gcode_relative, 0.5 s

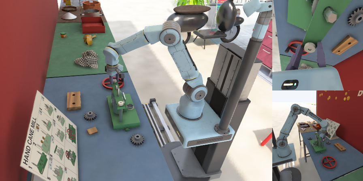R 535 -144 965, 2 -1 -100, 77 64 1, 41. Base. Camera 689 934 1650, -23 -79 -57, -97 24 5

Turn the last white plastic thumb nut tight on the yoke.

G91 G1 X-18.4 Y6.5 Z0.6 A-0.4 B0.5 C59.7 S41.1
